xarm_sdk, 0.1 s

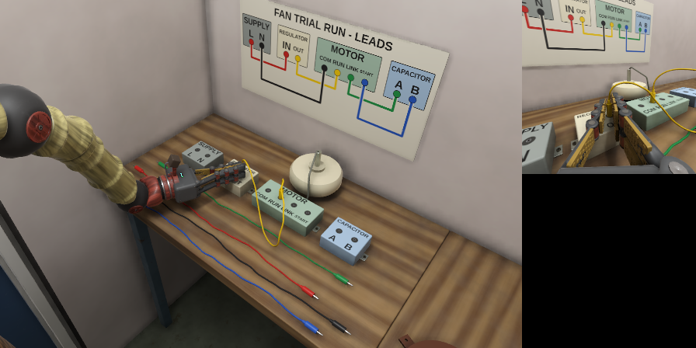R 788 197 889, 95 -33 -3, -33 -95 1, 11. Base. Camera 264 -442 1597, 52 54 -66, 73 -69 1
arm.set_servo_cartesian([788.2, 196.7, 888.8, 169.7, -88.3, -8.7])
arm.set_gripper_position(73)
base.move(0.0, 0.0, 0.0)

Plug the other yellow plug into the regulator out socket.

arm.set_servo_cartesian([785.7, 196.0, 872.7, 173.6, -86.4, -12.2])
arm.set_gripper_position(0)
base.move(0.0, 0.1, 0.0)
